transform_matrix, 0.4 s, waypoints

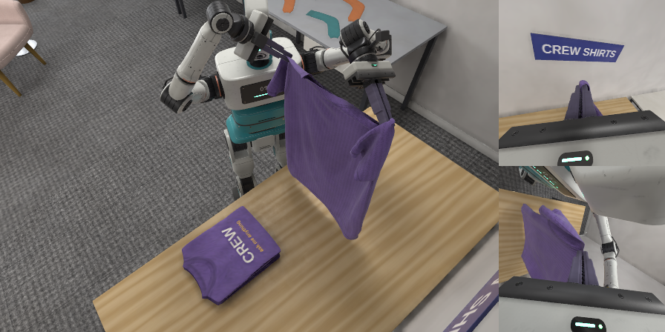R 298 34 1476, -5 73 -69, -35 63 69, 2. L 649 179 1475, 91 -2 -41, 13 -93 33, 3. Base. Camera 1099 -248 2097, -57 8 -82, 26 96 -8
right matrix: -0.935 -0.351 -0.049 0.298 -0.275 0.631 0.725 0.034 -0.224 0.691 -0.687 1.476; gripper: 0.002
left matrix: 0.392 0.129 0.911 0.649 0.356 -0.934 -0.021 0.179 0.848 0.332 -0.412 1.475; gripper: 0.003
base: 0.000 0.000 0.000

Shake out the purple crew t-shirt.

right matrix: -0.933 -0.355 -0.055 0.300 -0.283 0.633 0.721 0.022 -0.221 0.688 -0.691 1.508; gripper: 0.000
left matrix: 0.393 0.130 0.910 0.652 0.358 -0.933 -0.021 0.168 0.847 0.334 -0.413 1.507; gripper: 0.001
